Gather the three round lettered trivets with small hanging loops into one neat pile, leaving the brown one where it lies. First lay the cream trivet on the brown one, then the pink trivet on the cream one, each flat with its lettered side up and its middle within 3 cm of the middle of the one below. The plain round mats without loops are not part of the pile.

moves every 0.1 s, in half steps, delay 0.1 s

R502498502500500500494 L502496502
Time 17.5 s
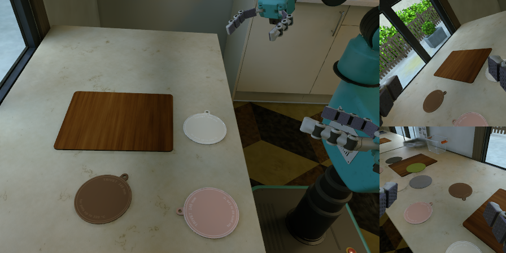C544 R542584423439528426430526567116e658502465 L561584348425515564564535568116e649504362

R499512506504496499500
R494536515510490500486
R486566527518480499500
R480592536526472500491
R477612542530466499500
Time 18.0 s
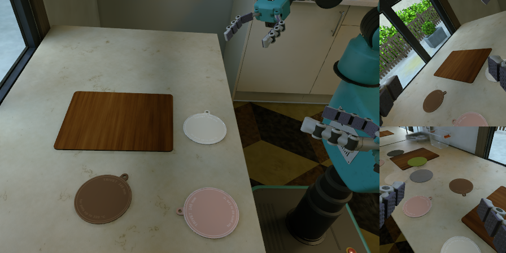C544 R540592426445533423425522563092e647503466 L561584348425515564564535568116e649504362

R477622544534464498491
R478626548536464498500
R478628548536464498493
R476628549536462498500
R476628549536462498500
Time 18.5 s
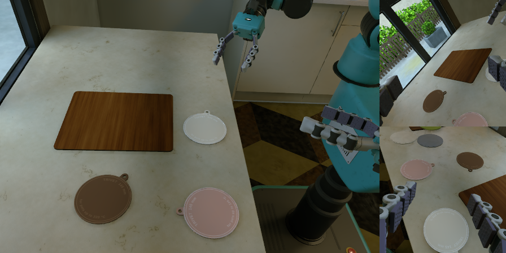C544 R535618435466552422411509545076e620510472 L561584348425515564564535568116e649504362

R474626549536462498500
R476626549536462498500
R475624547536464498500
R475624547536464498500
R479610542532468499500
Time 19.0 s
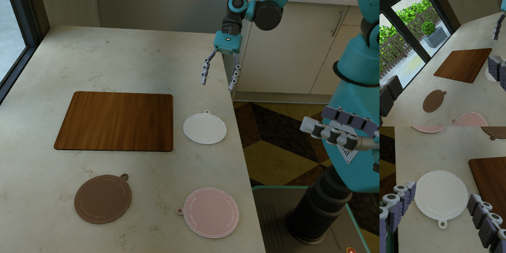C544 R530643444484569430403502523076e601523477 L561584349425515564565535568116e650504362

R484590535528474499500
R490560526520482499500
R494532515
hold
hold
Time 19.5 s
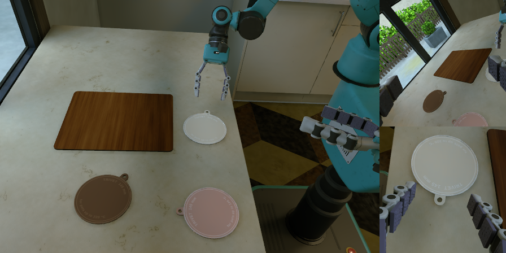C544 R528653448492576436401500513076e593530477 L561584349425515564565535568116e650504362

hold
R502498500
R502498500500500500465
R502512498
R501534492500498502460
R500552486500498502460
R497560482500498502470
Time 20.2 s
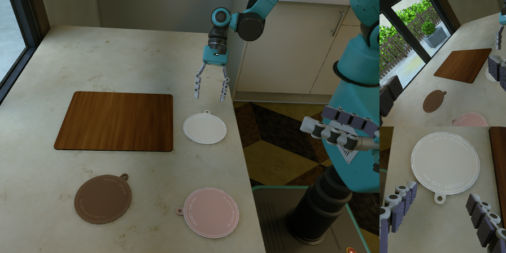C544 R528657447492577436401500513041e591533477 L561584349425515564564535568116e650504362

R499552482
R500542488
R501526494
hold
hold
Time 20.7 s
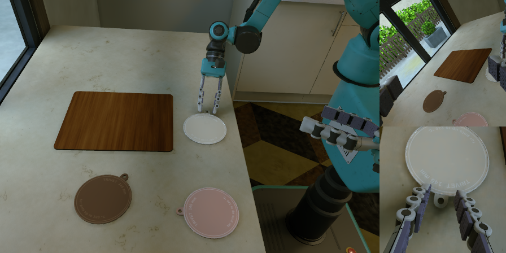C544 R527665445492576436401500512036e586539477 L561584349425515564565535568116e650504362

hold
R500502502502500500464
hold
hold
R500502500
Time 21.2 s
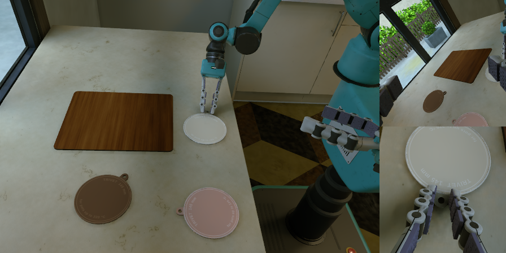C544 R527665445492577436401500512019e586539477 L561584348425515564564535568116e649504362

hold
R500488500
R500468500
R500450500
R504438499
R504448499
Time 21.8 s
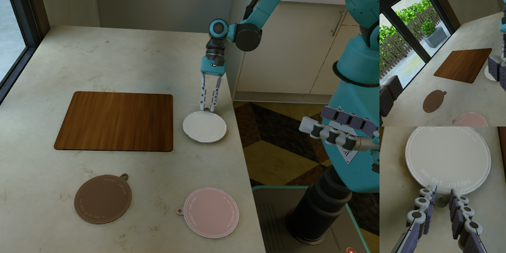C544 R527660445492577437401500512019e589535476 L561584349425515564565535568116e649504362

R502466502
hold
hold
hold
R504496499498500500500
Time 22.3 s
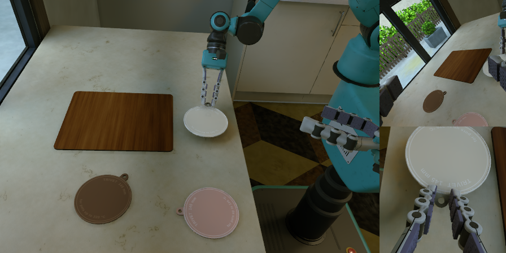C544 R527656445492577437401500512019e591532476 L561584349425515564565535568116e650504362

hold
R502496500
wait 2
R502496502
R502494502
hold
R502494502
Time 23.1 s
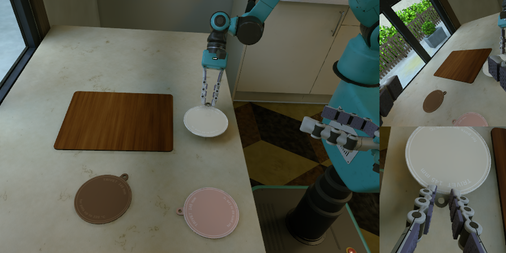C544 R527656445492577436401500512019e591532476 L561584349425515564565535568116e650504362

hold
hold
R484490478498506500500 L490516500501494494496
R462482454498510500500 L474536500500486486489
R436476422500514500500 L455562499500476478500
R416472401500518502500 L441580498501470471482
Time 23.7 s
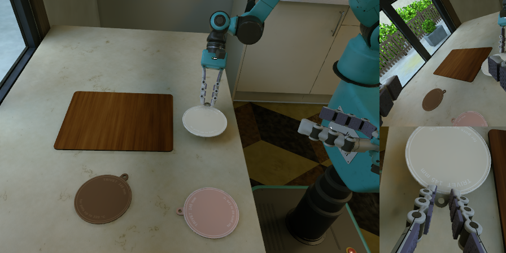C544 R524654441490577436401500515019e591532473 L559587349423517561563532571113e648504361

R406472386500520502500 L435592497503466467500
R401474381498522502500 L433596497502464465494
R398480377498522502500 L431598498500462464500
R398484377496522503500 L431598500500462464493
R398490377496524503500 L431598500500460464500
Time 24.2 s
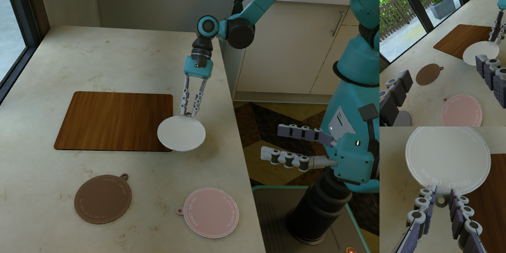C544 R504650418482577439404500529019e589534461 L544607348417536542550517585084e639507357

R398494377496524503500 L431598500500462464494
R398500377498524502500 L431596498502462463500
R398506377498522502500 L431596498502462463500
R398512377498522502500 L431596500502462463497
R398516379498522502500 L431596500500462464500
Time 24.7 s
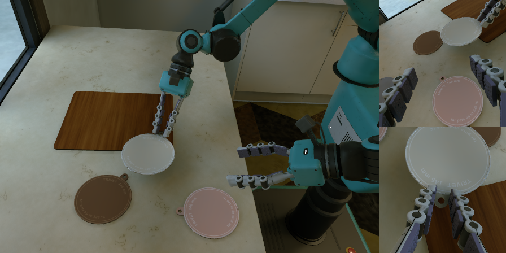C544 R486651397474577442409500541019e583544449 L532624347419553524533507594075e625512357

R401522381498522502500 L431596502500462464500
R408528388498520502500 L431594502500462464500
R428540411498516502500 L433594501500462465500
R451548439498512502500 L435590501500464465500
R473546470 L445576501501470471500
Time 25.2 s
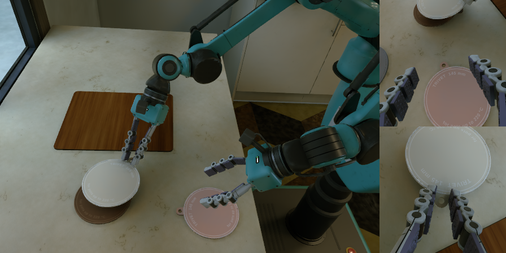C544 R468658375466577446415500553019e577561439 L517645347432573505507501600075e609520360

R488538488 L458558501502476475500
R498522498 L476534500502484486500
R502510500
R502502502 L498504500
hold
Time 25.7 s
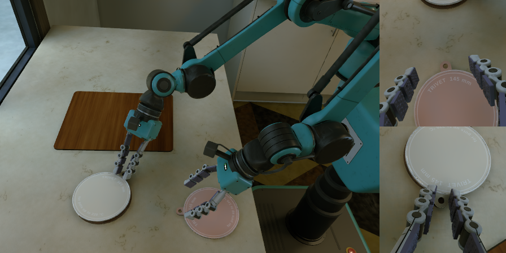C544 R466663373465577446416500554019e576566437 L511653347440580498497500600075e602525361

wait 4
R503494504 L503494504
hold
hold
L503494504
hold
hold
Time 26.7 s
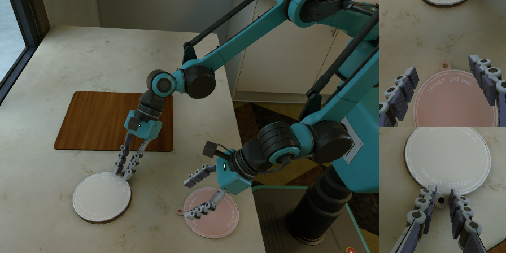C544 R466663373465577446416500554019e576566437 L512653347440580498496499600075e603525362

R502496502500500500525 L488516502498500500469
L474536502498500498461
L470554501
R500492502500500500526 L474558500
R503472504 L488550500
R508448511498502500535 L496536503
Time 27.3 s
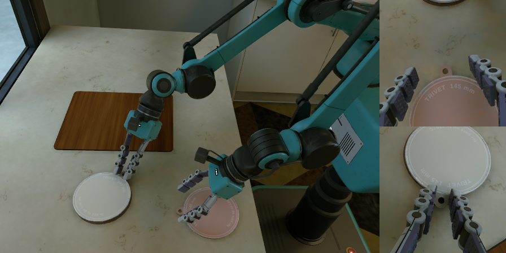C544 R466663373465577446416500554021e576565437 L507661347440580498496500600075e595532361

R522432535498504500500 L500520502
R539428562498506500517 L503508504500500500460
R554432590500508500500 L502502502500500500464
R562438603500510500510
R563444607500510500500
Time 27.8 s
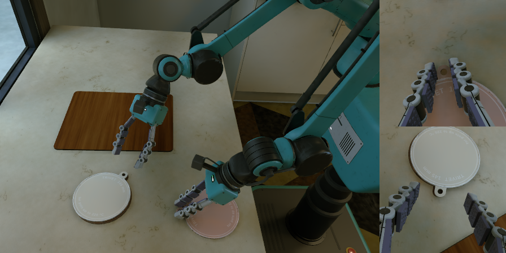C544 R473651384463576447418500558076e582549443 L507665347440580498496500600020e593535360

R560450601500510500504 L502496502
R551460585500508500500 L502478502
R539470562 L502458502
R525480538 L502442502
R514488520 L502440502
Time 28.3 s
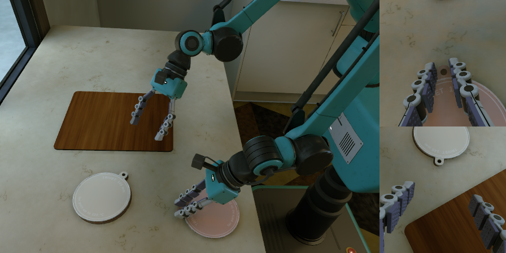C544 R481644398460576449421500562080e589536450 L507662347440580498496500600020e596532361

L502454502
hold
hold
hold
hold
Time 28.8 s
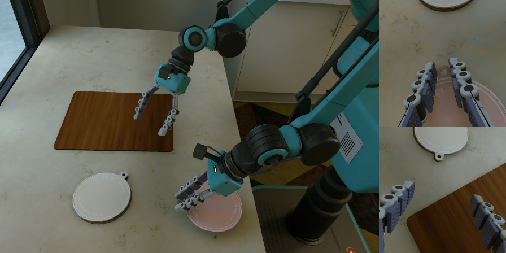C544 R482643400460576449421500562080e589535450 L507656347440580498496500600020e599528362

hold
L476490504
R502496502500502500500 L447484509500502500500
L411476513500504500500
L387472517500506500500
L371472518500508500500
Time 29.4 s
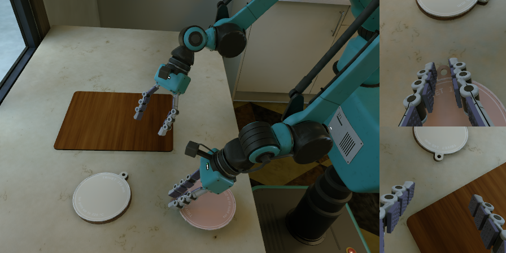C544 R482643400460576450422500562080e589535450 L496653349441580499498500600020e597529363

L363476519500508502500
L360482522500508502500
L359488520500508502500
L360494522500508502500
L360498522500508502500
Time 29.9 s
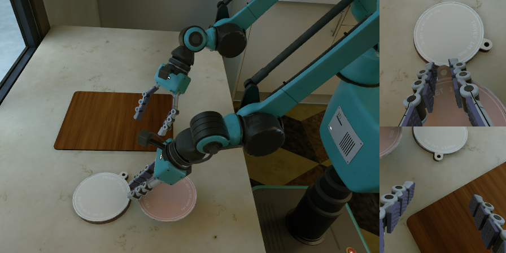C544 R482643400460576450422500562080e589535450 L470651352441581502503500600020e589539364

L360504522498508502500
L359510520498508502500
L365520519498508502500
L377528517501508504500
L409538513
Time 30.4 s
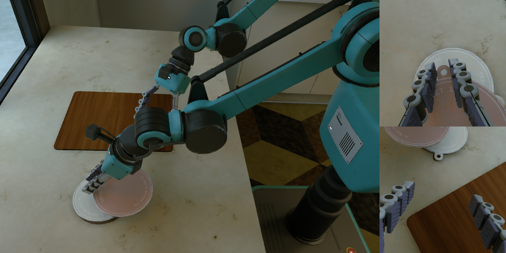C544 R482643400460576450422500562080e589535450 L445653355441581504508500600020e577561365

L445544509
L474542504
R502496502 L492532503
L498520500
hold
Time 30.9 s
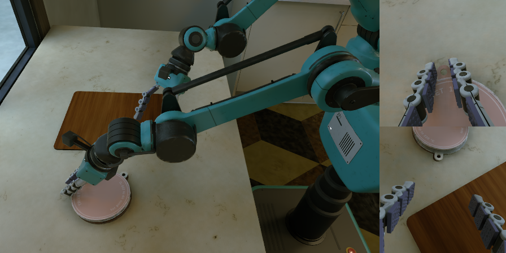C544 R482643400460576450422500562080e589535450 L436662357440580506510500600020e573575365

hold
hold
L502496502
hold
L502496502500500500525
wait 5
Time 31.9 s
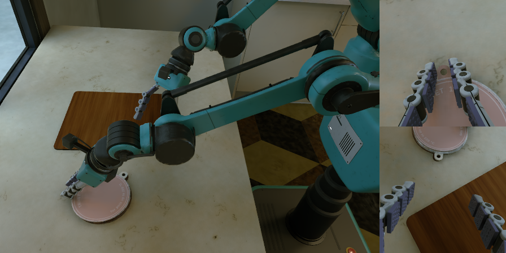C544 R482643400460576450422500562080e589535450 L435662357440580506510500600020e573576365

hold
hold
L504492501
L506470501
L513444502500500500510
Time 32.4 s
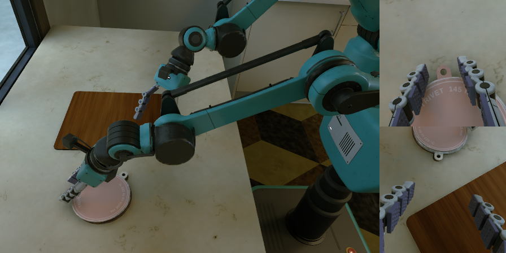C544 R482643400460576450422500562080e589535450 L436662357440580506510500600045e573575365

L533418504
L558400506500500500520
L581392509
L595390510500500500511
L599394510
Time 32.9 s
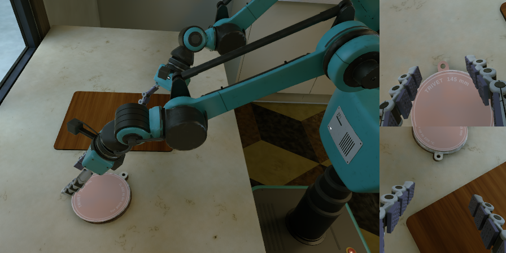C544 R482643400460576450422500562080e589535450 L444647358440580506510500600069e580553366

L597402510500500500504
L581420509
L560440506
L535464504
L519480503
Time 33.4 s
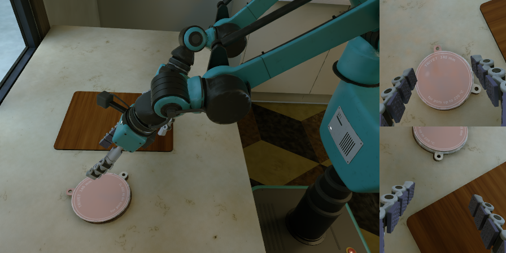C544 R482643400460576450422500562080e589535450 L459631359440580506510500600080e592535367

hold
hold
hold
hold
hold
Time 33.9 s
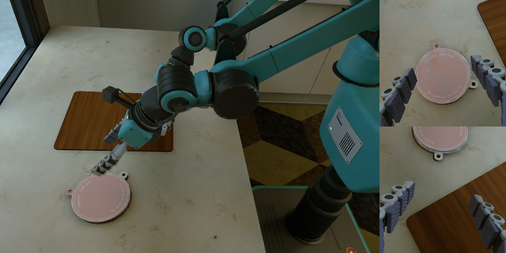C544 R482643400460576450422500562080e589535450 L461630359440580506510500600080e593534367

hold
hold
hold
hold
hold
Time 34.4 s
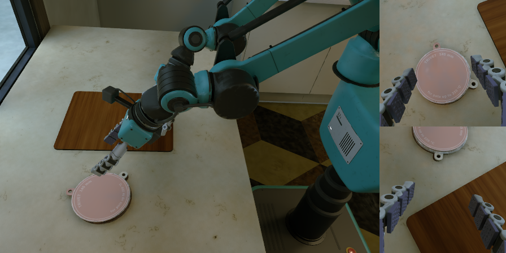C544 R482643400460576450422500562080e589535450 L461630359440580506510500600080e593534367

done
